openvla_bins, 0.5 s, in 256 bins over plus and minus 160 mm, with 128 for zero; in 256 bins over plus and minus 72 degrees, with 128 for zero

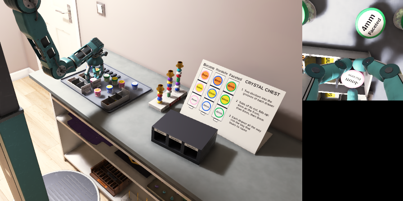R -324 -138 1627, -4 82 57, 40 54 -74, 33, tips 0 -10 153, 8 5 152, -47 27 152. Base. Camera 1728, 3 -82 -57

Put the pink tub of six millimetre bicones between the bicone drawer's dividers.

166 107 113 128 118 121 56 128 128 128 128 128 128 128 128 128 128 128 128
